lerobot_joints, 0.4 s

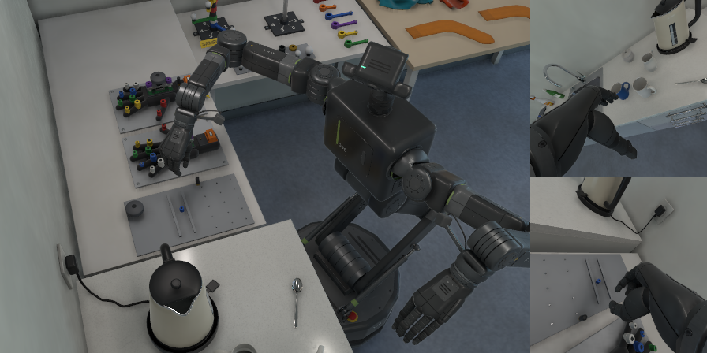R joints 93 66 -79 106 86 -61 11, 511 -267 973, 2 3 -100, 86 51 3, 10, tips 15 29 123, 16 64 125, 6 43 74, -10 40 66, -21 39 59. L joints 33 105 11 95 105 -91 8, 352 503 1199, 0 0 -100, -100 0 0, 96, tips 15 12 123, 21 -106 124, 4 -106 125, -13 -107 122, -28 -104 102. Torso joints 241. Base. Camera 914 705 2250, -37 -50 -78, -83 55 4
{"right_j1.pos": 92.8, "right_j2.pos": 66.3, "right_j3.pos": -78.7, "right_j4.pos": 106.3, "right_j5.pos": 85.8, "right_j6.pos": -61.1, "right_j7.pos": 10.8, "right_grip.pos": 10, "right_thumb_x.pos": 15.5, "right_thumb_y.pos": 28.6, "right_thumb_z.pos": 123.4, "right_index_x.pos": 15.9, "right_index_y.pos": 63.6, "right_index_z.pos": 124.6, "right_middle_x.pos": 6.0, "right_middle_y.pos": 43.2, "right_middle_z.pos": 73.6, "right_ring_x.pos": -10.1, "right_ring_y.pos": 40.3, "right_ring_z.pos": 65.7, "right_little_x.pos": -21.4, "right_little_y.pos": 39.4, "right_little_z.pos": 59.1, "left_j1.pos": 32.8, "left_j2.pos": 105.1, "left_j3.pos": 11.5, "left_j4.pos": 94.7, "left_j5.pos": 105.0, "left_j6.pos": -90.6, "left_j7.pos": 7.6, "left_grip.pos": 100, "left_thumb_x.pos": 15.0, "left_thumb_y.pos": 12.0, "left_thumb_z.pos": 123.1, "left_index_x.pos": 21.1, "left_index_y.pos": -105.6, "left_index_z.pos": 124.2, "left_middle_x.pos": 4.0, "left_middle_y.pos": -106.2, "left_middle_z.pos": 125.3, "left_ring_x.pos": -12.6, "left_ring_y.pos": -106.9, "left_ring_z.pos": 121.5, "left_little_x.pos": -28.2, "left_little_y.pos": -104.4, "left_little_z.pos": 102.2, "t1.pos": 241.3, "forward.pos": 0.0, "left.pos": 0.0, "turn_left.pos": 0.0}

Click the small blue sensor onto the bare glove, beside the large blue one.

{"right_j1.pos": 86.8, "right_j2.pos": 55.6, "right_j3.pos": -77.7, "right_j4.pos": 93.9, "right_j5.pos": 95.1, "right_j6.pos": -57.3, "right_j7.pos": -13.7, "right_grip.pos": 13, "right_thumb_x.pos": 14.8, "right_thumb_y.pos": 27.2, "right_thumb_z.pos": 124.6, "right_index_x.pos": 15.2, "right_index_y.pos": 67.2, "right_index_z.pos": 125.9, "right_middle_x.pos": 6.0, "right_middle_y.pos": 44.2, "right_middle_z.pos": 74.3, "right_ring_x.pos": -9.2, "right_ring_y.pos": 40.3, "right_ring_z.pos": 66.3, "right_little_x.pos": -20.6, "right_little_y.pos": 39.4, "right_little_z.pos": 59.4, "left_j1.pos": 32.8, "left_j2.pos": 105.1, "left_j3.pos": 11.5, "left_j4.pos": 94.7, "left_j5.pos": 105.0, "left_j6.pos": -90.6, "left_j7.pos": 7.6, "left_grip.pos": 100, "left_thumb_x.pos": 15.0, "left_thumb_y.pos": 11.9, "left_thumb_z.pos": 123.1, "left_index_x.pos": 21.1, "left_index_y.pos": -105.6, "left_index_z.pos": 124.2, "left_middle_x.pos": 4.0, "left_middle_y.pos": -106.2, "left_middle_z.pos": 125.3, "left_ring_x.pos": -12.6, "left_ring_y.pos": -106.9, "left_ring_z.pos": 121.5, "left_little_x.pos": -28.2, "left_little_y.pos": -104.3, "left_little_z.pos": 102.2, "t1.pos": 241.3, "forward.pos": 0.1, "left.pos": 0.1, "turn_left.pos": 0.0}
